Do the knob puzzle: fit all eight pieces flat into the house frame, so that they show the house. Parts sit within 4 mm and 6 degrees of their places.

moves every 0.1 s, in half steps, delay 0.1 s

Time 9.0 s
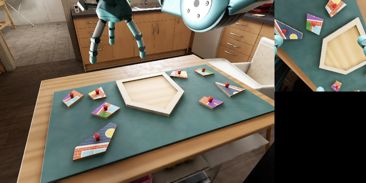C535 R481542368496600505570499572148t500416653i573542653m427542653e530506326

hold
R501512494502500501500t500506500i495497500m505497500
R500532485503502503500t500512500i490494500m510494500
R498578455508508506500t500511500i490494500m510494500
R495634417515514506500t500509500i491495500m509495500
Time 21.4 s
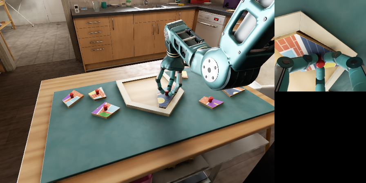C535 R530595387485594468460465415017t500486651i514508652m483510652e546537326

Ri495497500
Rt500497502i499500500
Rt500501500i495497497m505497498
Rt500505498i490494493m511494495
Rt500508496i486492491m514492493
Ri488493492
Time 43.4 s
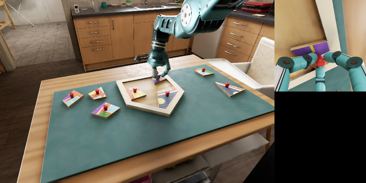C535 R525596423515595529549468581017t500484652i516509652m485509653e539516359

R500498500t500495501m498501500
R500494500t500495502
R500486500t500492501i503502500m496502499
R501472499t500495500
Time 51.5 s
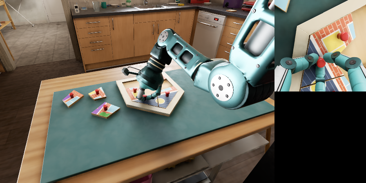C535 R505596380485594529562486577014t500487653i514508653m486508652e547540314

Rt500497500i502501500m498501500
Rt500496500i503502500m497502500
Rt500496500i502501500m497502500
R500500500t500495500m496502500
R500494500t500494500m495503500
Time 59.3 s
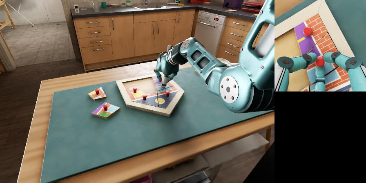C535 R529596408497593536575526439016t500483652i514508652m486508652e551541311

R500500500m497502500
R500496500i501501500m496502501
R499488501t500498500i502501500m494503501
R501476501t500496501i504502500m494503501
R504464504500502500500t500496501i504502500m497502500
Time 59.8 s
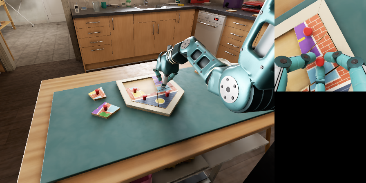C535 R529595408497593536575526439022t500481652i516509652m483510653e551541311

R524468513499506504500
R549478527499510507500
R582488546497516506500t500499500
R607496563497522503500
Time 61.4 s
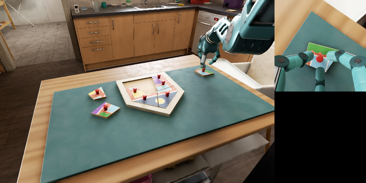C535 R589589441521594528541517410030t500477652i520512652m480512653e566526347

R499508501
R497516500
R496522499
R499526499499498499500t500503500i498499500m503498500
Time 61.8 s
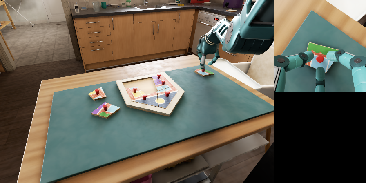C535 R589590441521594527541517410030t500477652i520512652m480512653e566526347

R500528500t500505500i496498500m505497500
R500526500500500500500t500505500
R500518500t500505500i496498500m505497500
R500510500t500505500i496498500m505497500
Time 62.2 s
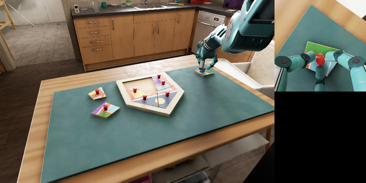C535 R588596441521594527541517410022t500481652i517510652m483510653e566525349

Rt500505500i496498500m505497500
Rt500500499i496498500m501500500
Rt500502499i497498499m503498498
Rt500507497i492496496m509495495
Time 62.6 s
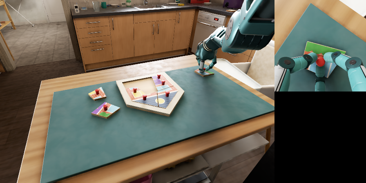C535 R588597441521594527541517410015t500484653i514508653m487508653e566524350

R500496500t500511495i488493493m513493493
R499488499t500508497i491495495m510494495
R492470497500498500500i491495495
R477456494500492500500
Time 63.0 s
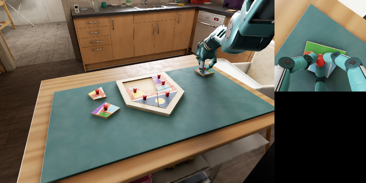C535 R588596441521594527541517411012t500485652i513508652m488507652e566525349

R448454484500480500500t500508496
R418460474500470500500
R393474466500462500500
R377488461500456500500t500509496i489494494m512493494
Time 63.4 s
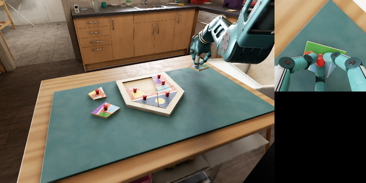C535 R575586437516594531556517419012t500486652i513508652m488507652e562530342

R371498458499452501500t500510495i488493493m513492492
R370500460499452501500i487492492m513492492
R371500461499452501500m513492492
R371500461499452501500m513492492
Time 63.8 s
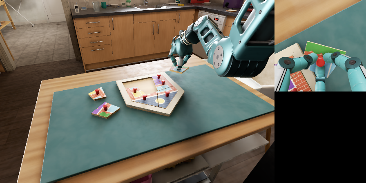C535 R546586428505594534581516444012t500486652i513507652m488507652e555535333

R371502461500452503500m513492492
R371502461500452503500
R371502461499452501500
R374504464499454501500
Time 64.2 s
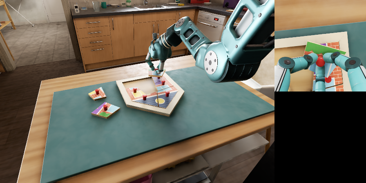C535 R517586419492594533596517476012t500486652i513507652m488507652e549536330

R387508466499458501500
R405512470499466501500
R439508481501478501500
R469504491501488501500t500509496i490494494m511493494
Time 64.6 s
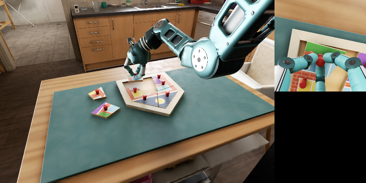C535 R494588412483594529599516504012t500486652i513507652m488507652e542534333

R489502497t500508496i491494495m509494494
R499500499499498501500t500507497i492495495m509494495
Ri491495495m509494495
R501500501m509494495
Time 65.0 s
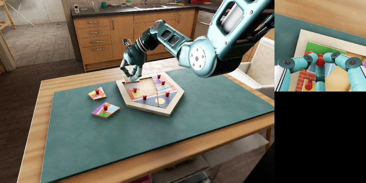C535 R492588411481594528598517508012t500486652i513508652m488507652e541534334

hold
R501508501499500501500
R500516500497500503500
R501520499
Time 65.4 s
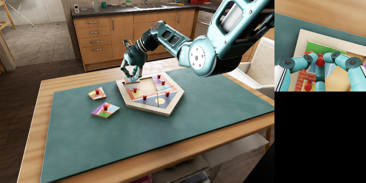C535 R492589411481594527598518508012t500486652i513508652m488507652e541534334

R503522500
R500520500
R497514500
R494510500
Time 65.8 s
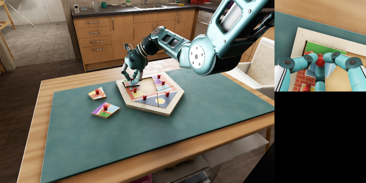C535 R492594411480594527598518508012t500486652i513508652m488507652e541533335

R493508499t500506497i494496496m507495496
R494508500t500502499i498499499m502498499
R496508501t500499500i501500500m499500500
R497504503t500499500i501501500
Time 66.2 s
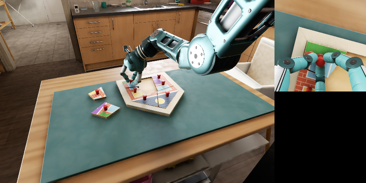C535 R491596411480594527598518508014t500485652i514508652m487507653e540533335

Rt500498500i501501500m499501500
Rt500497500i502501500m498501500
hold
Rt500498500m498501500
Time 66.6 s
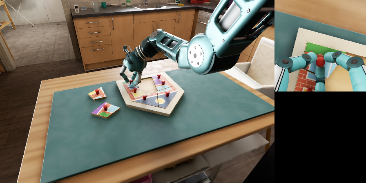C535 R490596411480594527598518508018t500482653i516509652m485508653e540533336

R500496500
R500488500t500498500i501501500m497502500
R500476500t500496500i503502500m495503500
R494466497500502500500m496502500
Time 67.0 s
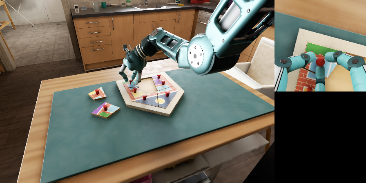C535 R490594411480594527598518508023t500480653i517510652m483510653e540533335

R476470487499508499500i503502500
R452478477497514497500
R417488464496522490500
R390496454496528482500
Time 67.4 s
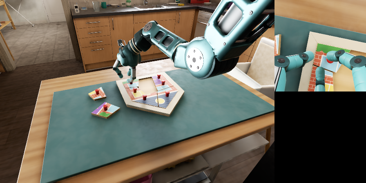C535 R483588408484595527599516500030t500477653i520512652m480512653e538534333

R377500447497534475500
R380504447497536469500
R403504459500528469500
R435504471503520475500
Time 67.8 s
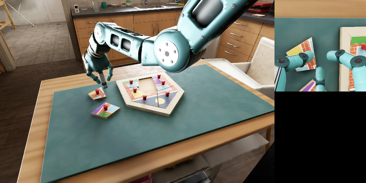C535 R458589397511596526597495476030t500477653i520512652m480512653e520529332

R470504484503512486500
R492502494503504494500
R501500499
hold
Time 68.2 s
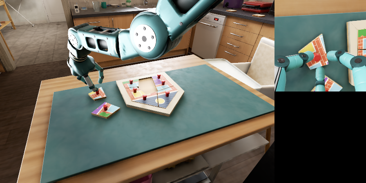C535 R452589394523594526594486469030t500477653i520512652m480512653e508521334

hold
hold
R500508500
R501516499497500500500
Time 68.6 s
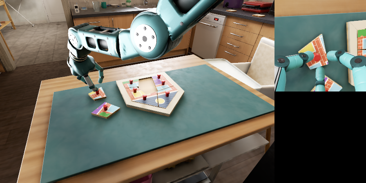C535 R452589394522594526594486469030t500477653i520512652m480512653e508521334

R503522500
R501526501t500503500i498499501m503498500
R500528500t500505500i497498501m505497500
R499526499t500505500i496498500
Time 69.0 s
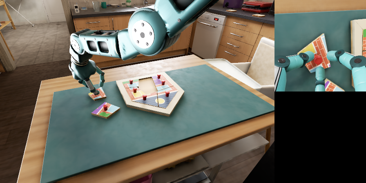C535 R452595394522594525594486469027t500479653i520511653m481511653e507520335

R499518499t500505500i495497500m505497500
R500508500t500505500i495497500m505497500
R500504500t500505500i495497500m505497500
R501504501t500505500i495497500m500500499
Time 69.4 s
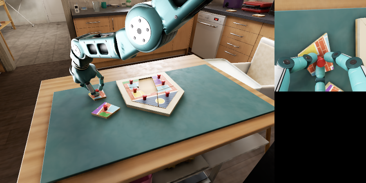C535 R452598394522594525594486469015t500485653i514508653m487508653e505518336

Rt500502499i496498498m503498498
R501504501t500506497i491495495m509495496
R503498500t500509494i487492491m514492492
R506488500500496500500t500510494i486492491m515491492
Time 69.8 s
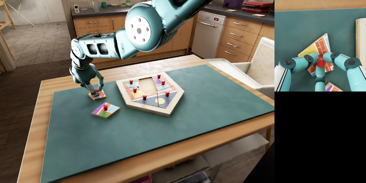C535 R452598394522594525594486469012t500487653i513507653m488507652e505518336

R520468503500486500500
R538448504500476500500m514492492
R562440503500464500500i487493493
R586436505500448500500
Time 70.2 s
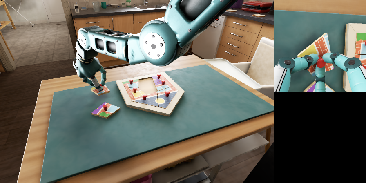C535 R458590394518594528597486482011t500487652i512507652m488507652e513524333

R603442508499436499500
R616460512499428499500
R626484513499420499500
R630512512499418499500
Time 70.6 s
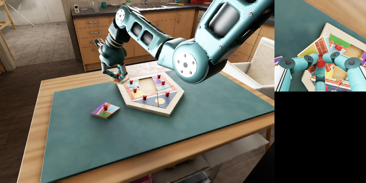C535 R481579396503594534594486531011t500487652i512507652m488507652e530534329

R626534510499420499500
R612544510500428500500
R589544507499442499500
R557530506499464499500
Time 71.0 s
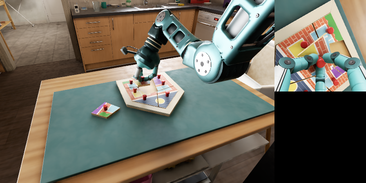C535 R506586398483594530563486577011t500487652i512507652m488507652e543536330

R528516503499482499500
hold
hold
R500508500500502494500
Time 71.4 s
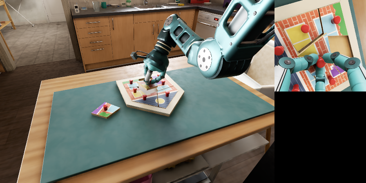C535 R511589399480594528553487584011t500487652i512507652m488507652e545535333

R501516501499504490500
R500522500499504493500
R500522500500502497500t500509496i486493492
R501520499
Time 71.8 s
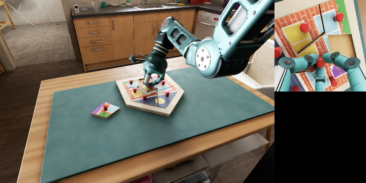C535 R511593399485595527554485583011t500487652i512507652m488507652e544534333

R500514500i486493493
R501512499i486493493
R501508499t500507497i489495495m511494495
R501506499t500502499i496498498m504498498
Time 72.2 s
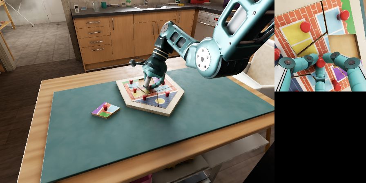C535 R511596399485595528554484583011t500487652i512507652m488507652e544535333

R500506500t500499500i500500499m499500500
Rt500499500i501501500
Rt500498500i501501500m498501500
Rt500497500i502501500m498501500
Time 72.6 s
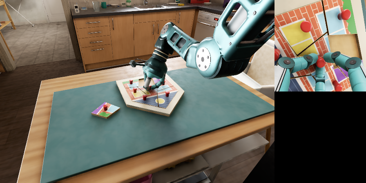C535 R511596398485595528554484583014t500486652i514508653m487508652e544535333

R500502500t500496500i502501499m497502500
hold
R500496500t500495501i502501500m496502501
R500488500t500494501i503501500m495503501
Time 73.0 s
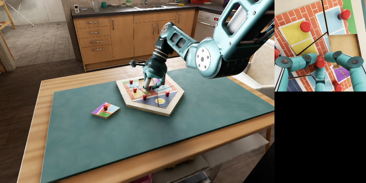C535 R511596399485595528554484583018t500483651i516509652m485509652e544535333

R499474499t500494501i504502501m495503501
R496464496501500499500m497502500
R480466486503494497500
R458474472504484496500
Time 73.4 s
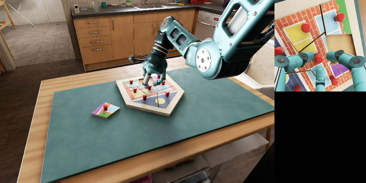C535 R511590398485595528553483583029t500477652i519511653m480512652e544535332

R430486452504474496500
R407496435501464499500
R396500426499460501500
R393502426497458506500
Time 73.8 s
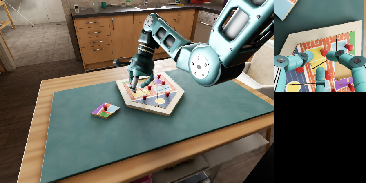C535 R494588386482595527533481592030t500476653i520511653m480512652e540536328

R394502427497458506500
R401502432497460506500
R424504446497468503500
R448506464499478501500
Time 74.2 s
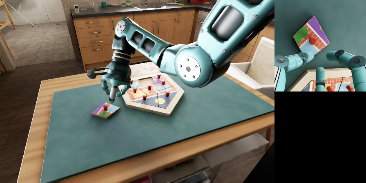C535 R471588370472594518505483598030t500476653i520511653m480512652e531535326

R473506481
R492502494500496503500
hold
R501500501500500500500
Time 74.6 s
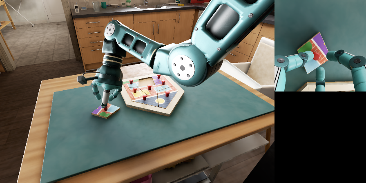C535 R466589367470594516497483598030t500476653i520511653m480512652e528534327

hold
hold
R499506499
R500514497
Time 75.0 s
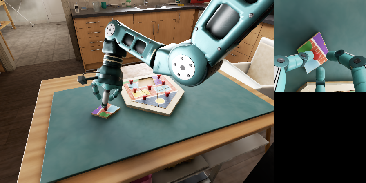C535 R466590367470594516498483598030t500476653i520511653m480512652e528534327

R501522499
R500528500499500501500t500503500i497498500m502499500
R500528500t500505500i495497500m504498500
R500524500t500505500
